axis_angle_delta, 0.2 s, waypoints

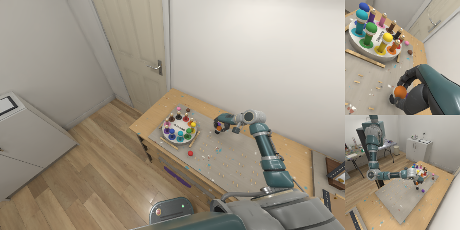R 456 -379 98, 0 0 -100, 87 50 0, 23, tips 15 28 124, 24 65 125, 6 66 125, -10 40 58, -21 40 52. Base. Camera 126 -20 716, 62 -11 -78, -19 -98 0

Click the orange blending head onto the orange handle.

position: 3.4 5.4 2.1; rotation: 0.14 -0.35 -0.92 0.8; gripper: 0.8; thumb: 0.1 1.6 -0.4; index: -0.1 -0.8 -0.2; middle: 0.0 -0.9 -0.3; ring: 0.0 0.0 0.0; little: 0.1 -0.1 0.1
base: 0.0 0.0 0.0
